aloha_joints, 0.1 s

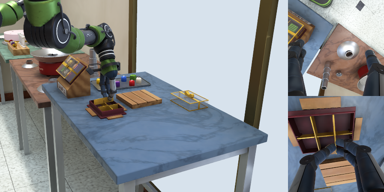R joints -34 5 81 -28 -106 -51, 420 -42 48, 5 9 -99, 12 99 9, 0, tips 0 -8 145, 12 7 146, -12 6 146. L joints 24 -10 121 -41 -104 -107, 338 411 204, 0 0 -100, -34 94 0, 126, tips 0 75 145, 12 -74 147, -12 -74 147. Torso joints 831. Base. Camera -229 -1088 490, 58 74 -34, 79 -61 2
[0.412, -0.167, 2.114, -0.723, -1.816, -1.863, 1.00, 0.000, 0.075, 0.145, 0.012, -0.074, 0.147, -0.012, -0.074, 0.147, -0.596, 0.081, 1.409, -0.486, -1.856, -0.886, 0.00, 0.000, -0.008, 0.145, 0.012, 0.007, 0.146, -0.012, 0.006, 0.146, 0.831, 0.000, 0.000, 0.000]

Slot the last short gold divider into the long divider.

[0.412, -0.168, 2.114, -0.723, -1.816, -1.863, 1.00, 0.000, 0.075, 0.145, 0.012, -0.074, 0.147, -0.012, -0.074, 0.147, -0.576, 0.111, 1.347, -0.465, -1.844, -0.907, 0.00, 0.000, 0.002, 0.140, 0.012, -0.001, 0.143, -0.012, -0.002, 0.143, 0.831, 0.000, 0.000, 0.000]
